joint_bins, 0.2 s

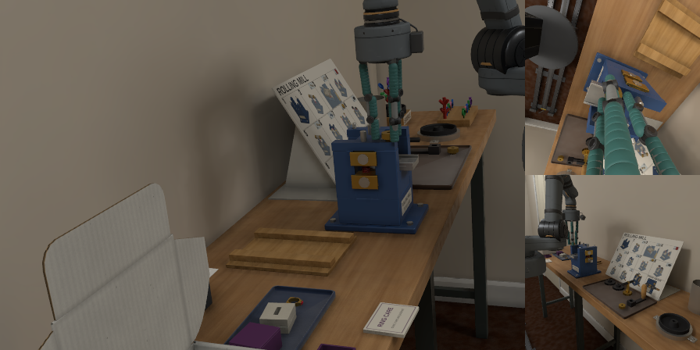R joints 26 -76 8 112 -19 70 -126, 392 158 200, 0 1 -100, 40 91 0, 34. Torso joints 745. Base. Camera 82 1393 511, 41 -87 -28, -91 -39 -12

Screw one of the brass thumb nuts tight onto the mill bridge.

128 129 128 128 128 128 124 69 128 128 128 128
